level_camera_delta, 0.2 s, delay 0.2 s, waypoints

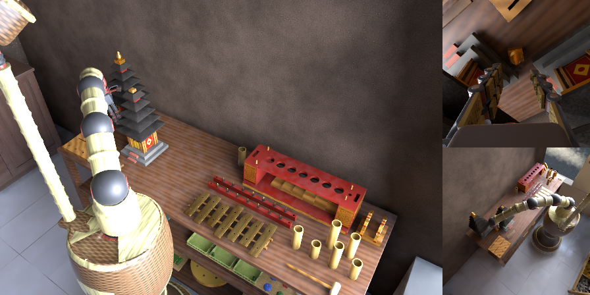R -589 1253 1648, 22 97 6, -32 1 95, 47. Base. Camera 1422, -1 67 74, 100 2 0

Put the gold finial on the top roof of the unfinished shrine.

R514567502503483497500 B500499500
